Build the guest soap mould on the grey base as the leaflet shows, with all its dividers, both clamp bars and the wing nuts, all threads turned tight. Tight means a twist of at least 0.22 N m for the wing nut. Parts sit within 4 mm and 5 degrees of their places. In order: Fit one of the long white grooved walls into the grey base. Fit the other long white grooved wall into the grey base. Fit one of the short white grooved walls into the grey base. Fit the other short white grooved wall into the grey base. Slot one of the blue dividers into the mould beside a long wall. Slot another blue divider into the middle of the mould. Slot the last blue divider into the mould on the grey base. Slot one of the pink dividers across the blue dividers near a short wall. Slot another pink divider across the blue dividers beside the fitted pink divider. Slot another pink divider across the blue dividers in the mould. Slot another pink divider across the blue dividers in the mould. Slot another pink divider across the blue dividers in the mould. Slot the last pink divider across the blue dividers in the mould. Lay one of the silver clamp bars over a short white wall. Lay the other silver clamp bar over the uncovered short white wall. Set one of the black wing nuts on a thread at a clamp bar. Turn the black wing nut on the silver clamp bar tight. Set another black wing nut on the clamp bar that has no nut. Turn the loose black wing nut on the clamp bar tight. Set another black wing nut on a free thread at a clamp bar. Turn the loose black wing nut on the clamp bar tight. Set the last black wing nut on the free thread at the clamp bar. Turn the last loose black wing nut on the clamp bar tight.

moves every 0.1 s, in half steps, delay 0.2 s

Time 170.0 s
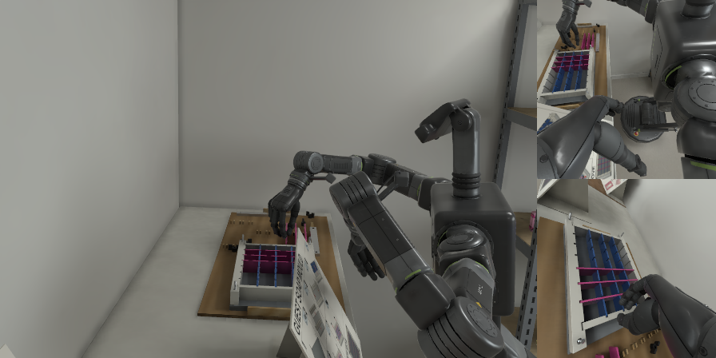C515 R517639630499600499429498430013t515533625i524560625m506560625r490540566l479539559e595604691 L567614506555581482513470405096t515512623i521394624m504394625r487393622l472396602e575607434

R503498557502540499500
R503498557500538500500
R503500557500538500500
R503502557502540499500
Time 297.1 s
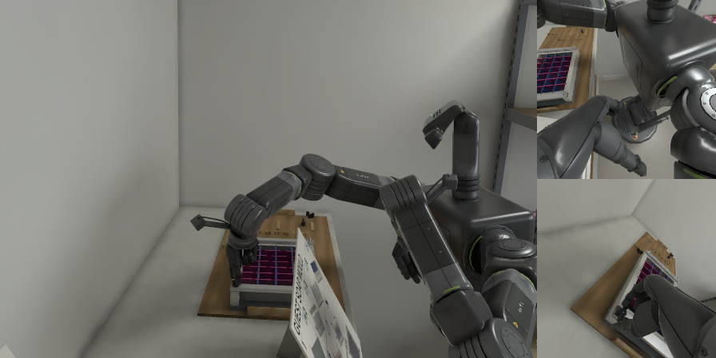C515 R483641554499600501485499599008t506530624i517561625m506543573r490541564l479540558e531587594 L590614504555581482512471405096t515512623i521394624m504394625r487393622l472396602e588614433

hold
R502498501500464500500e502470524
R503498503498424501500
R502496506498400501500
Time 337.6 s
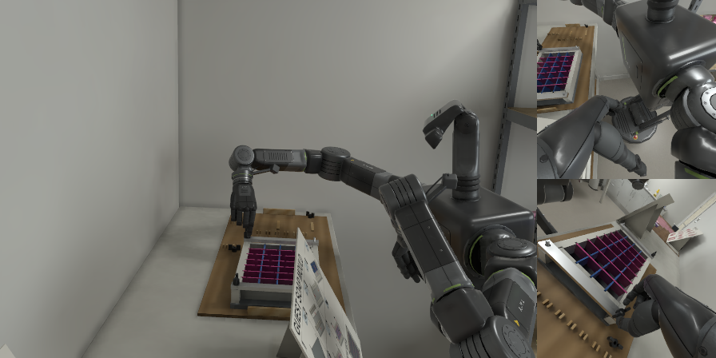C515 R489641635500600500514500401012t515528625i515565625m506544574r490540566l478539560e556597677 L590614505555581481512470405096t515512623i521394624m504394625r487393622l472396602e588614433

R504496499501564502500
R504496499501576502500
R503496497498578501500e556504539
R503496497498578501500t504502500
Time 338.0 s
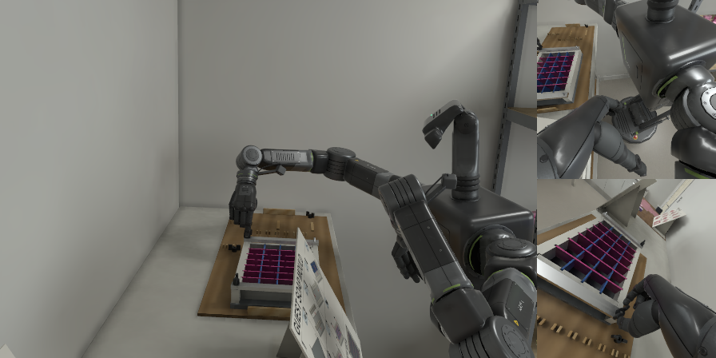C515 R489641636500600501485501401012t513528625i515565625m506544574r490540566l478539560e561598681 L589614505555581481512470405096t515512623i521394624m504394625r487393622l472396602e588614433

R503498497500578500500
R503498497501578502500t505503499
R503496497501578502500
R505496497501578502500t506502499
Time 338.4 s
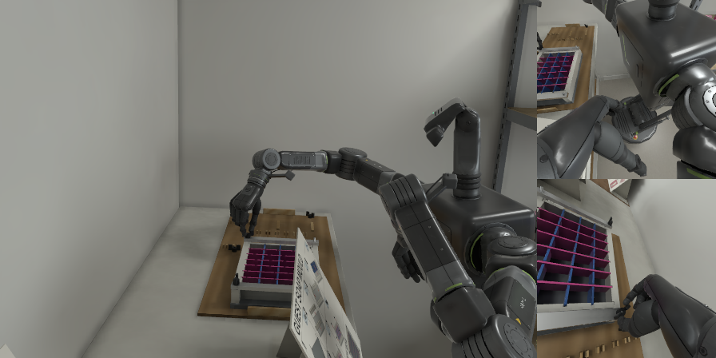C515 R489641636501600500437501423011t512529625i515565625m506544574r490540566l478539560e571599688 L590614505555581481512470405096t515512623i521394624m504394625r487393622l472396602e589613433

R505496495500578500500t506501500
R503496495500578500500i500499500
R502496493500578500500t507500501e489486490
R503496495501578502500
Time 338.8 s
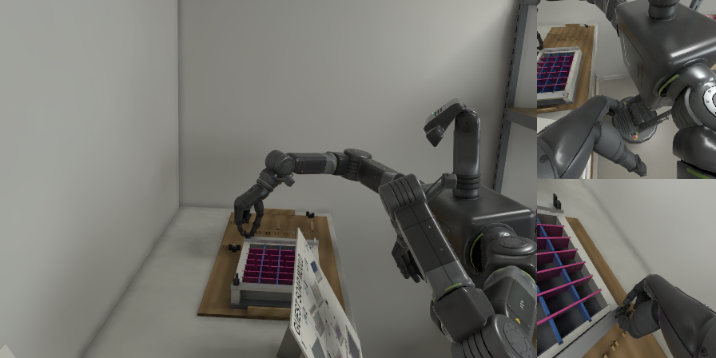C515 R489641636500600500407500464010t513530624i515566626m506544574r490540566l478539560e575600690 L590614505555581481512470405096t515512623i521394624m504394625r487393622l472396602e589613433

R503496495501578502500t508500500
R503496495500578500500t509500500i500498499e459470472
R503496495500578500500t510500500i500497499
R503496495502578499500t511500500
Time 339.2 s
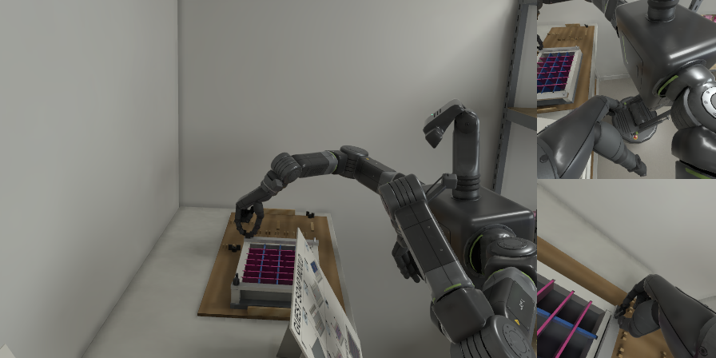C515 R489641636500600500401500516010t512530624i515566626m506544574r490540566l478539560e572597688 L590614505555581481512470405096t515512623i521394624m504394625r487393622l472396602e589614433

R503496495502570499500
R505496495502552499500t512500500
R505496495500536500500t513500500i499496499
R505496495500530500500
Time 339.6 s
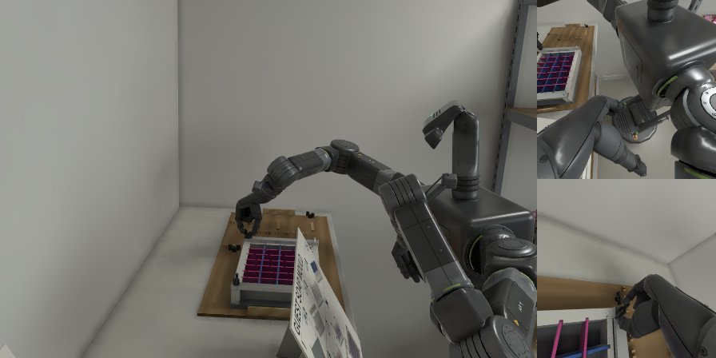C515 R489641636500600500419500559011t512530624i516566626m506544574r490540566l478539560e563592682 L589614505555581481512470405096t515512623i521394624m504394625r487393622l472396602e588614433

R504496499500494500500t514499501i498495499
Rt515499501
Rt515499501i498495499
Rt514499500i498495499
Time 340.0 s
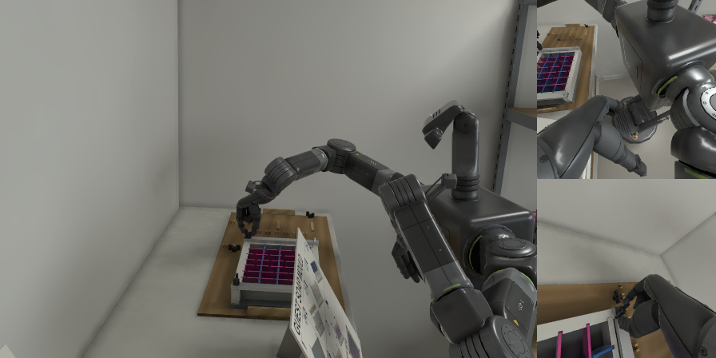C515 R489641636499600500423500564011t513529624i516566626m506544574r490540566l478539560e560591679 L589614505555581481512470405096t515512623i521394624m504394625r487393622l472396602e588614433

hold
R503496495500490500500
R503498497500456500500t515500500
R505498497500422500500
R503496495500402500500t513500499i499495498
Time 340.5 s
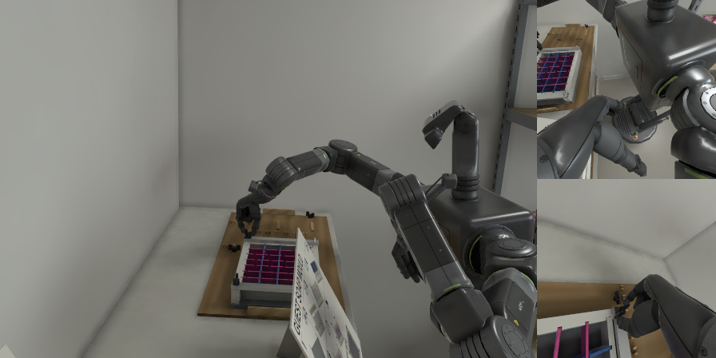C515 R489641636500600500421500561011t514529624i515565626m506544574r490540566l478539560e562592681 L589614505555581481512470405096t515512623i521394624m504394625r487393622l472396602e588614433

R503496495500408500500e552524532
R499496498501444502500t502501499
Rt492500501i499503501
Rt488500501i499504501
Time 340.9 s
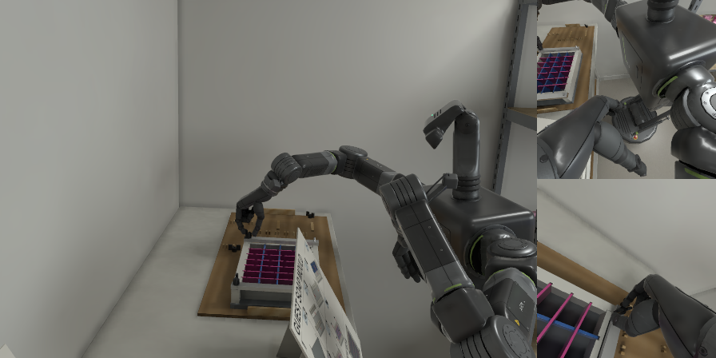C515 R489641636500600500400500508009t528528624i516561624m506544574r490540566l478539560e572598688 L590614505555581481512470405096t515512623i521394624m504394625r487393622l472396602e588614433

Rt489500500
hold
hold
L508492485500488500500
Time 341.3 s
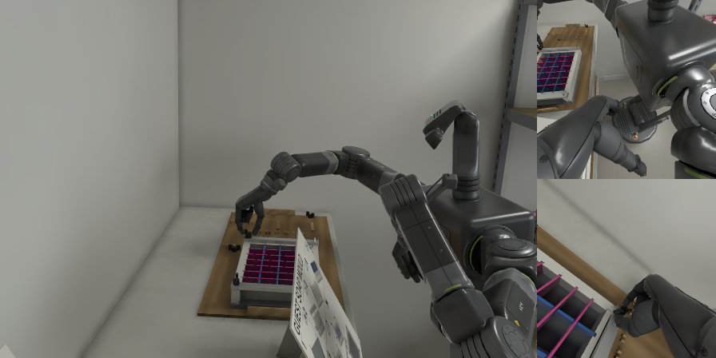C515 R489641636500600500400500499010t517529625i515564625m506544574r490540566l478539560e573598688 L590614504555581481512470405096t515512623i521394624m504394625r487393622l472396602e588614433

L514488469500476500500
L522490457500468500500
L523494454500468500500
L523498454500468500500
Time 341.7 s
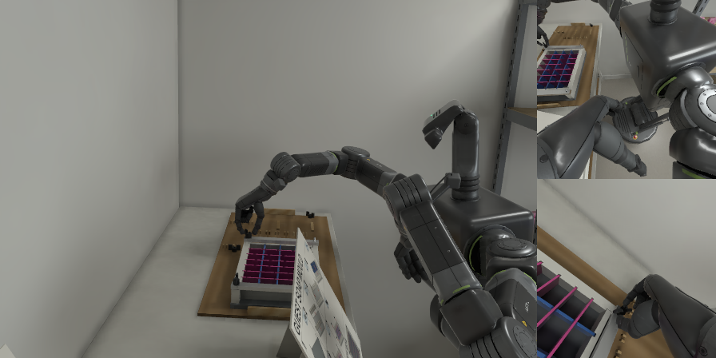C515 R489641636500600500400500499011t515528624i515564625m506544574r490540566l478539560e573598689 L591613502556581485519470406096t515512623i521394624m504394625r487393622l472396602e593613430

L520500457500468500500
L518506460500470500500
L516510467498474501500
L511508478498484501500
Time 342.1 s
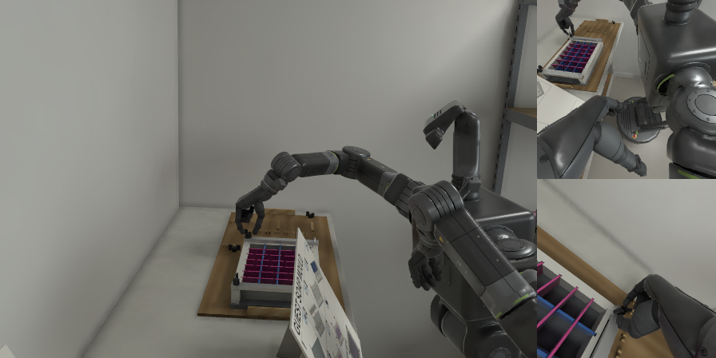C515 R489641636500600500400500499011t515528624i515564625m506544574r490540566l478539560e573598689 L595612494558581499539471413096t515512623i521394624m504394625r487393622l472396602e614611424

hold
hold
L498498501500500500500
hold
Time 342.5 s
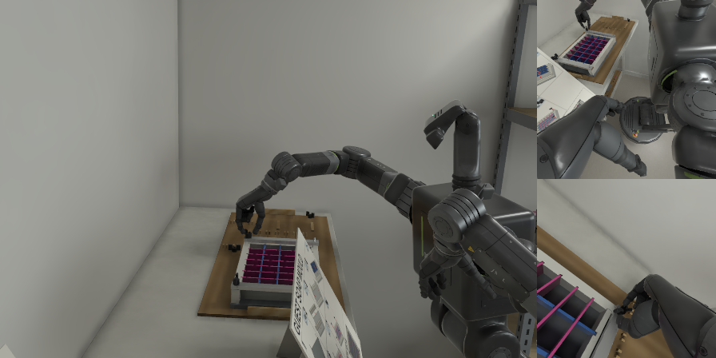C515 R490641636500600500400500499011t515528624i515564625m506544574r490540566l478539560e573598689 L597614489558582505550470418096t515512623i521394624m504394625r487393622l472396602e629608423

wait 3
R500498500
hold
hold
R500478500
R502456499
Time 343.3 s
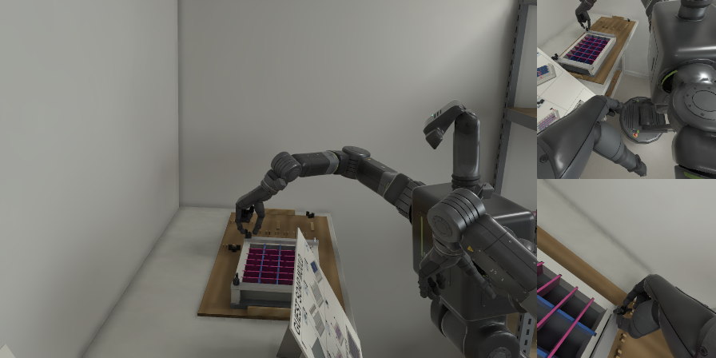C515 R489641636500600500400500499011t515528624i515564625m506544574r490540566l478539560e573598689 L596614489558582505550470418096t515512623i521394624m504394625r487393622l472396602e629608423

R500436500
R500434500 L500500500
R500454500
R501480498
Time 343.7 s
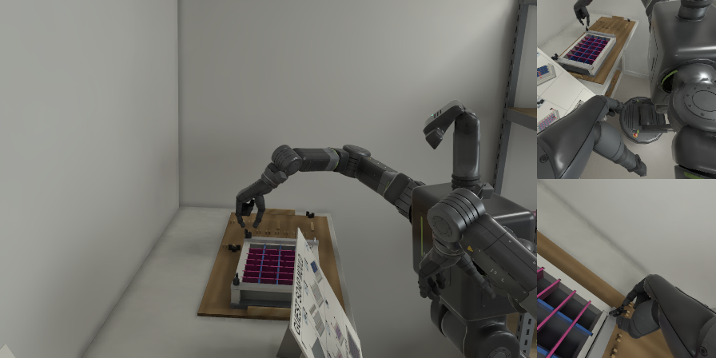C515 R489634636500600500400500499011t515528624i515564625m506544574r490540566l478539560e573597688 L596614490558581505550470418096t515512623i521394624m504394625r487393622l472396602e629608423

hold
hold
hold
hold
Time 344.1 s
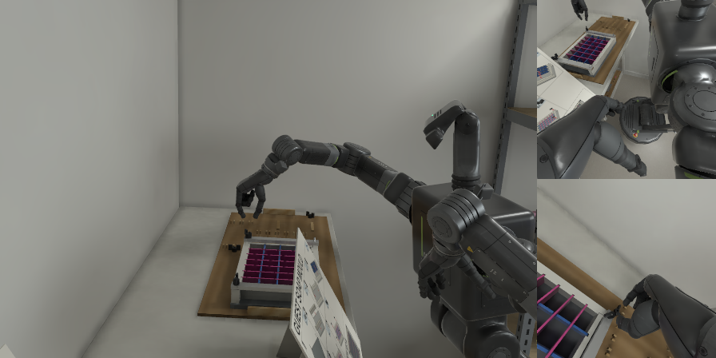C515 R489628636500600500400500499011t515528624i515564625m506544574r490540566l478539560e572595688 L596614490558581505550470418096t515512623i521394624m504394625r487393622l472396602e629608423

hold
R498500501
R496500501
hold
R500500500
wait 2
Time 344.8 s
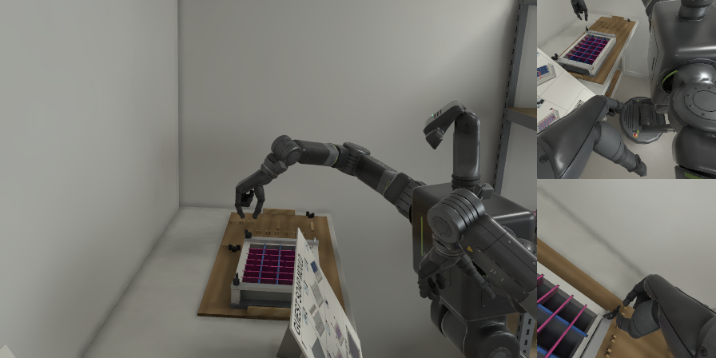C515 R489628636500600500400500499011t515528624i515564625m506544574r490540566l478539560e572595687 L596614490558582505550470418096t515512623i521394624m504394625r487393622l472396602e629608423

B500502496
B500506485
B500513469
B501519453
B501525441
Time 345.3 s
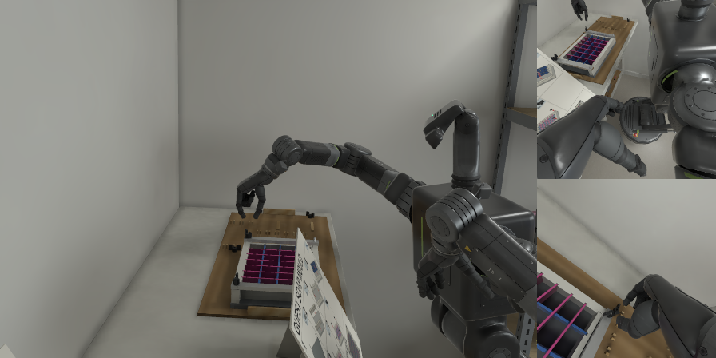C515 R490629637500600500400500501011t515528624i515564625m506544574r490540566l478539560e574595687 L595614490558582504548470418096t515512623i521394624m504394625r487393622l472396602e627608422

R501496496500498500500 B501528432
B502530427
B502530426
B502529431
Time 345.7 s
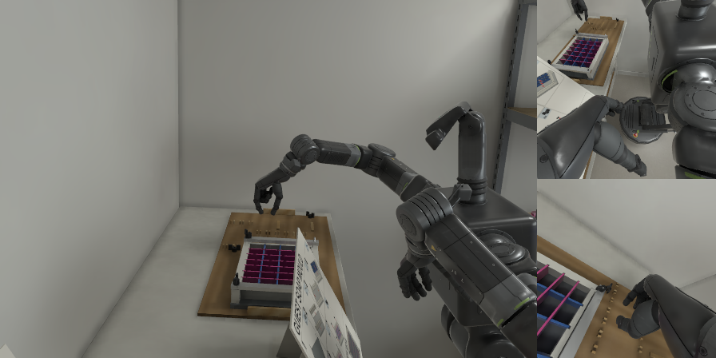C515 R505628648500600500401500516011t515528624i515564625m506544574r490540566l478539560e596595685 L585614486558581495535470411096t515512623i521394624m504394625r487393622l472396602e606608415

B501525440
B501520451
B500514466
B500507483
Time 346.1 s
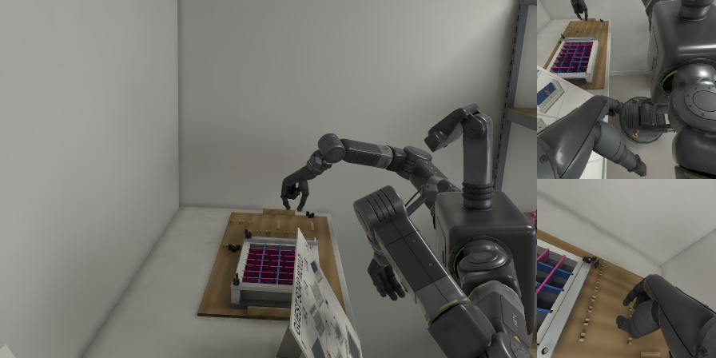C515 R526628659500600500406500535011t515528624i515564625m506544574r490540566l478539560e622595677 L572614484556581484516470406096t515512623i521394624m504394625r487393622l472396602e578608410

hold
hold
hold
hold
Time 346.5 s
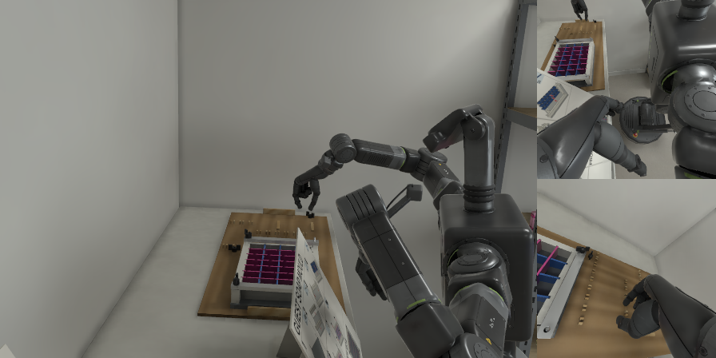C515 R533628662500600500409500541011t515528624i515564625m506544574r490540566l478539560e630595674 L568614484555581480510470405096t515512623i521394624m504394625r487393622l472396602e569608410

hold
R473498489500494500500t500496500i500505500
R444500480500490500500t500490500i500511500
R417502470500486500500t500488500i500513500
